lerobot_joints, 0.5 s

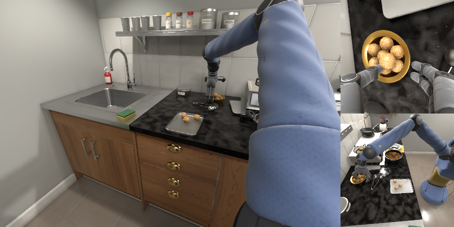R joints -29 133 -14 68 -48 36 -17, 683 -1007 47, 11 -26 -96, -38 88 -28, 72, tips 0 -48 177, 15 46 178, -15 47 178. Torso joints 415. Base. Head -43 26. Camera 121 -71 422, 66 -61 -44, -68 -73 0
{"j1.pos": -29.3, "j2.pos": 132.7, "j3.pos": -13.8, "j4.pos": 67.8, "j5.pos": -47.5, "j6.pos": 35.7, "j7.pos": -16.7, "grip.pos": 47, "thumb_x.pos": 0.0, "thumb_y.pos": -47.6, "thumb_z.pos": 176.8, "index_x.pos": 15.2, "index_y.pos": 46.5, "index_z.pos": 178.4, "middle_x.pos": -15.2, "middle_y.pos": 46.9, "middle_z.pos": 178.3, "t1.pos": 414.9, "forward.pos": 0.0, "left.pos": 0.0, "turn_left.pos": 0.0, "pan.pos": -43.0, "tilt.pos": 25.7}

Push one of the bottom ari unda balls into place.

{"j1.pos": -31.7, "j2.pos": 133.7, "j3.pos": -11.9, "j4.pos": 66.7, "j5.pos": -47.5, "j6.pos": 36.4, "j7.pos": -15.4, "grip.pos": 48, "thumb_x.pos": 0.0, "thumb_y.pos": -48.7, "thumb_z.pos": 176.8, "index_x.pos": 15.2, "index_y.pos": 46.8, "index_z.pos": 178.5, "middle_x.pos": -15.2, "middle_y.pos": 47.2, "middle_z.pos": 178.3, "t1.pos": 415.0, "forward.pos": 0.0, "left.pos": 0.0, "turn_left.pos": 0.0, "pan.pos": -42.9, "tilt.pos": 25.9}
